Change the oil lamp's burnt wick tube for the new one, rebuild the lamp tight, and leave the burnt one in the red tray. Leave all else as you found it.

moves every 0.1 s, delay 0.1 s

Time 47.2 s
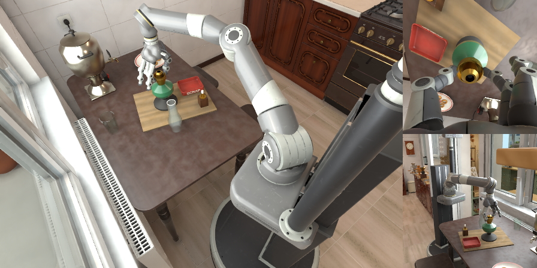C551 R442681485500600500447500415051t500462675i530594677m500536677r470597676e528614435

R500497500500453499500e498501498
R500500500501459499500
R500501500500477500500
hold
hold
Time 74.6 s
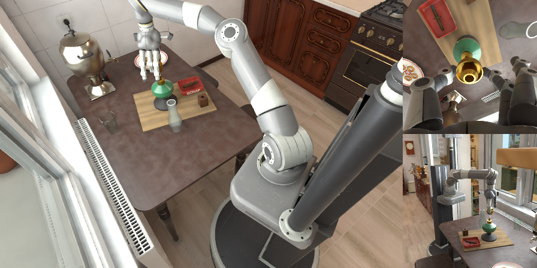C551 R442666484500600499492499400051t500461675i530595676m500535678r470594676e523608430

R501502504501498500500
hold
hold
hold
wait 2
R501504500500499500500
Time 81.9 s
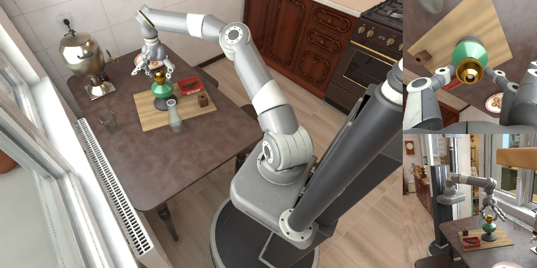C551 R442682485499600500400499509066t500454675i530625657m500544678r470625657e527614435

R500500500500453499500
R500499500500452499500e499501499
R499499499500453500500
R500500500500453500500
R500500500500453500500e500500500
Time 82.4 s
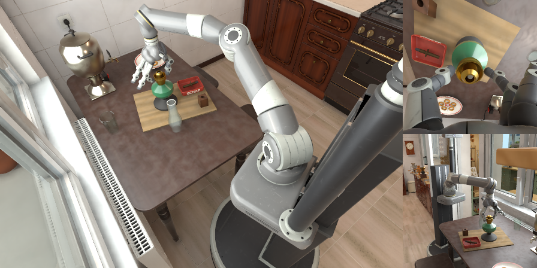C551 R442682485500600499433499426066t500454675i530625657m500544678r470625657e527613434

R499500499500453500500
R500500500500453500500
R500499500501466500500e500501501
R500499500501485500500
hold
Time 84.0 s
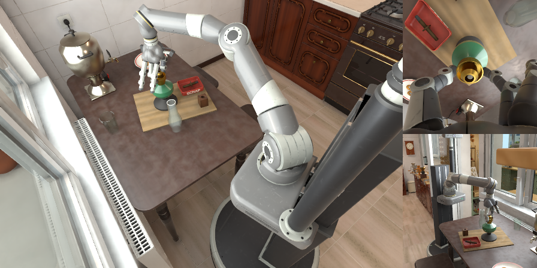C551 R442682485500600500446500416051t500461675i530617663m500536677r470617663e526614434

R500500500500548501500i500492505r500492505
R500500500500547501500i500492505r500492505e502501501
R500500500500546500500i500492505r500492505
R500500499500547500500i500492505r500492504
R500500499500547501500i500492504r500492504e503500502
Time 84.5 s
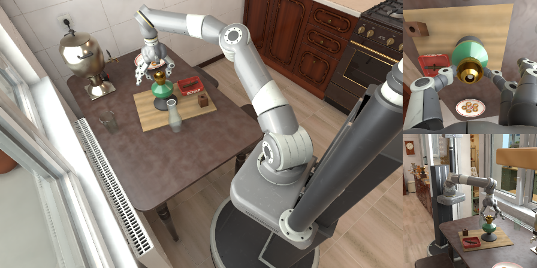C551 R442682485500600500400500493051t500461675i530605671m500536677r470605671e527613434

R500500499500547501500i500492504r500493504
R500500499500547500500i500493503
R500500499500547500500t500531490r500495503e500501501
R500500500500547501500
R500500500500547501500
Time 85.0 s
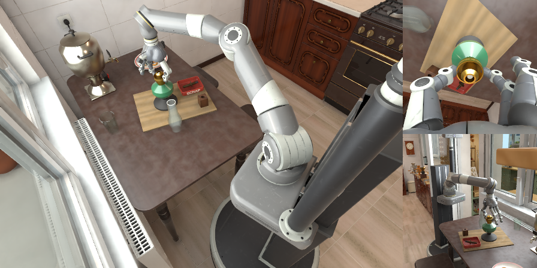C551 R442682485500600500434500575051t500462675i530595676m500536677r470596676e527614435

R500500499500547500500e500501501
R499500500500547500500
R499500500500547501500
R500500499500547501500e502500501
R500500500500547500500
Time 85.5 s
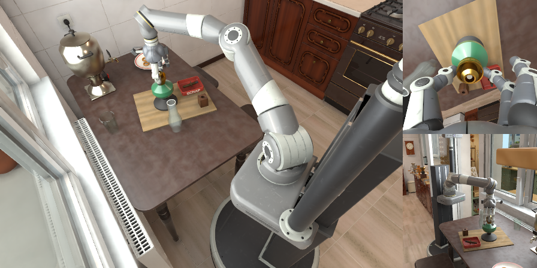C551 R442682485500600500520500598051t500462675i530595676m500536677r470595676e527614435

R499499500500547500500
R499499500501547500500e501500500
R500500500501547500500
R500500500500547501500
R499500500500547500500e500502500
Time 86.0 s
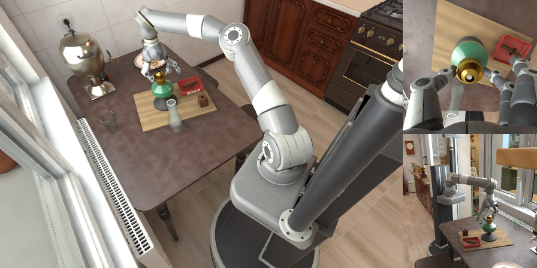C551 R442683485500600500590500543051t500462675i530595676m500536677r470595676e527613434

R500500500500547500500
R500500500500541500500
R500499500500523500500
hold
hold
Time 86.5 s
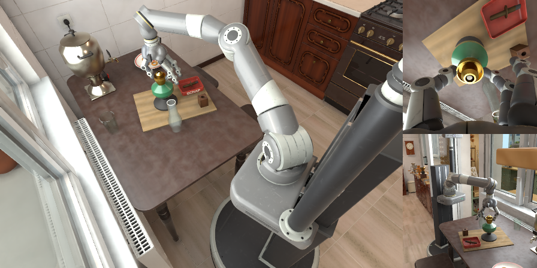C551 R442683485500600500597500478051t500462675i530595676m500536677r470595676e526613434

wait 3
R500498500
hold
hold
Rt500521495m500467490
R500498500500501500500t500505499m500492499
Rt500499500m500501500
Rt500498500m500502500
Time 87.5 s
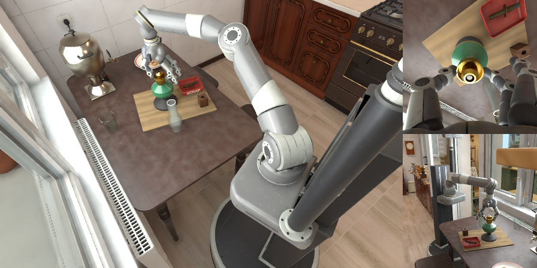C551 R442682485501600500597499477055t500460675i530595676m500538678r470595676e526613434

R500499500500501500500t500497500m500502500
R500500500500498500500t500495500i500504498m500504500r500504498
R500501500500480500500t500495500i500517491m500505500r500516491
R501500500500462500500i500520489m500503500r500520489e503502502
R501500500500454500500i500516490r500519488
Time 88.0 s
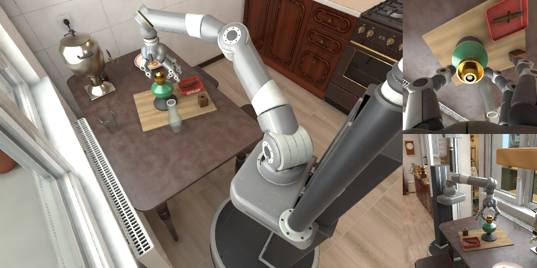C551 R442682485500600500600500507065t500455675i530609669m500543678r470608669e526613434

R500500500500452500500i500512491r500514489
R499500499500452500500i500510493r500509492e501500500
R500500499500453500500i500507495r500506495
R501500501500453500500i500504497r500504497
R500499501500453500500e501502501
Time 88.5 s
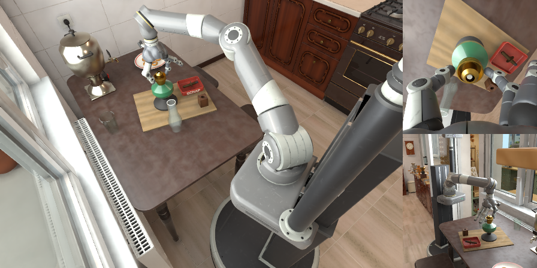C551 R442682486500600501554500584066t500454675i530624658m500543678r470624657e527613434

R499500499500453500500i500501499
R500501500500453500500
R501499501500453500500e500501501
R501499500500453500500
R500500500500453499500
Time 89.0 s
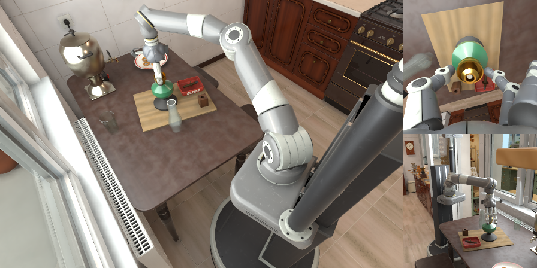C551 R442682485499600500465500594066t500454675i530625657m500543678r470625657e528613435

R500500500500453499500e498501499
R500500500500453500500
R501500500500453500500
R500499500500453500500e499502501
R499500499500453500500
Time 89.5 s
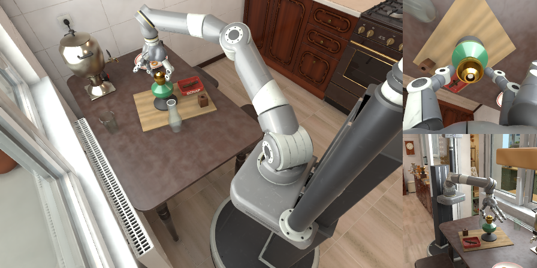C551 R442682485499600500404499528066t500454675i530625657m500543678r470625657e527614435

R500501501500453499500
R500499500500453499500e497501499
R499499499500452500500
R501500500500452500500
R501500500500453500500e500501500
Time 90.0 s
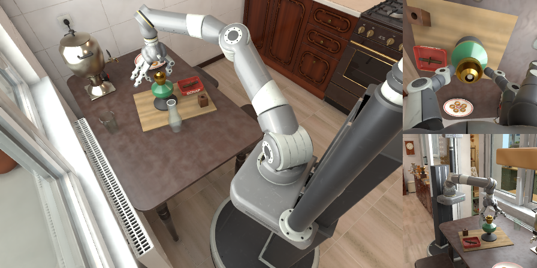C551 R442682485500600499420499440066t500454675i530625657m500543678r470625657e527613434

R499500500500453500500
R500500501501453500500
R500499500501453500500e501500501
R500500499500466499500
R500501500500486499500
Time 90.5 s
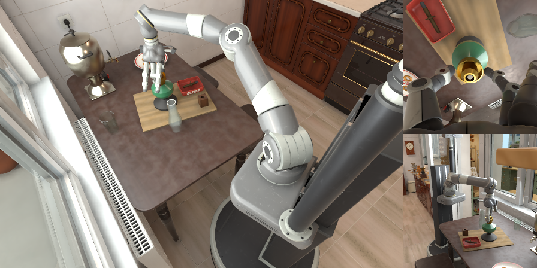C551 R442682485500600500492500400066t500454675i530625657m500543678r470625657e527614435

hold
R500499500
Rt500500501m500499500
Rt500509501m500491500
Rt500504500i500499501m500494499r500499501
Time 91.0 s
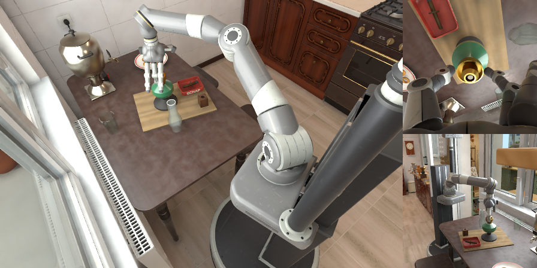C551 R442682485500600500494500400062t500456676i530625657m500541678r470625657e526614434

R500500500500501500500t500515497i500495504m500478495r500496504
Rt500524493i500493506m500463487r500493506
R500499500500514500500t500531490i500492506m500454481r500492507
R500499500500533500500i500492506r500491507
R500499500500544501500t500532490i500492506m500453481r500493505e502501502
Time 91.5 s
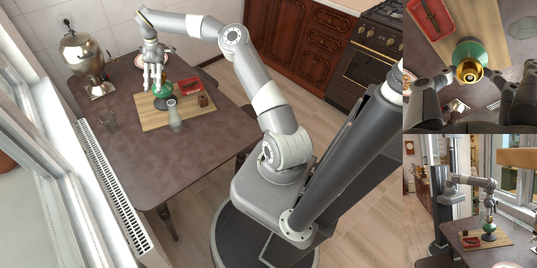C551 R442683485501600500469500405053t500461675i530615664m500537677r470615665e526614434

R501499500500547501500i500492505r500494504
R501499500500547500500i500492505r500495503
R500499500500547500500i500492505r500494504e500500500
R500499500500548500500i500492505r500494504
R500499499500547500500i500492505r500495503
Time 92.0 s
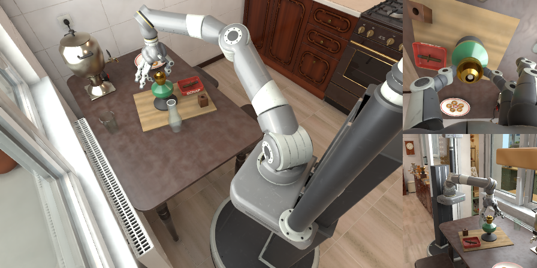C551 R442683486500600499405500468053t500461675i530603672m500537677r470605672e527614435

R500499499500547500500i500494503r500498501e502500501
R500499499500547501500
R500499500500547500500r500499500
R500499500500547500500i500498501e500501500
R500499499500547500500i500497501r500497501
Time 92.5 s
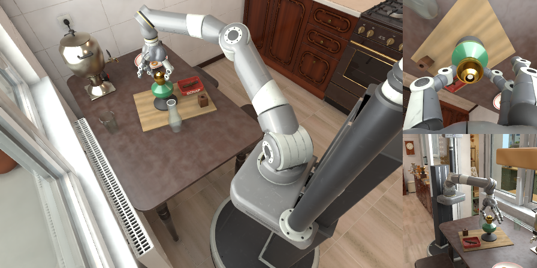C551 R442683485500600500417500556053t500461675i530597676m500537677r470602673e527614435

R500499500500547500500r500496502
R500499500500547500500e501500500
R500499500500547501500r500496502
R500499500500547501500
R499499500500547500500e500501500
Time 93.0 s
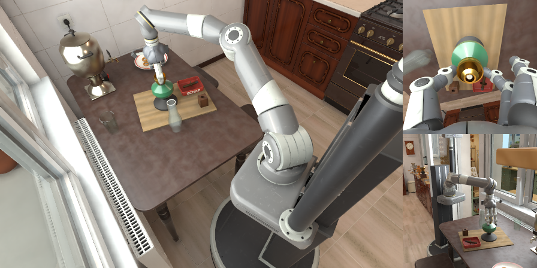C551 R442683485499600500494500600053t500461675i530594676m500537677r470597676e527613434

R499499500500547500500
R500499500500547500500
R499499500501547500500e500501500
R499499500500547500500
R500499500500547501500
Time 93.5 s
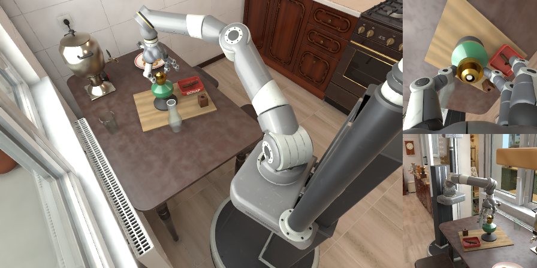C551 R442683485500600500576500565053t500461675i530594676m500537678r470596676e527614435

R500499500500547500500
R500499501500547500500e499502500
R500499501500548500500
R500499500500541500500
R500499500501522500500
